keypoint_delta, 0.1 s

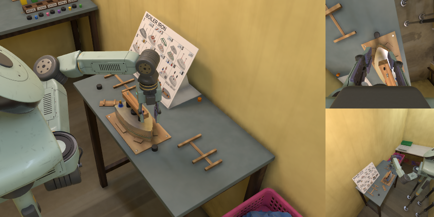R -48 874 930, -1 100 1, -98 0 -21, 42. Base. Camera 1023, 0 67 75, 100 0 0

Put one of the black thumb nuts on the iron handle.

R515548478500500491499500502 B500500500
